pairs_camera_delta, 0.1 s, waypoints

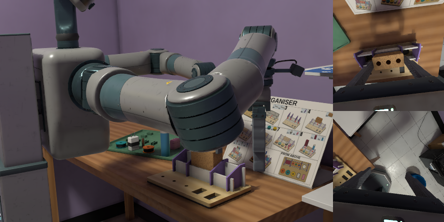R 212 103 949, 5 98 20, -19 20 -96, 128. L 139 125 1439, 5 98 19, 63 12 -76, 111. Base. Camera 1269, -4 -98 -20

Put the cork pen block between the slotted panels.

R: position x=+0 y=+0 z=+0 | L: position x=+0 y=+8 z=+2 rotation rx=-0.5 ry=+0.1 rz=-0.3 grip=-11 | base forward=+0 left=+0 turn_left=+0.0
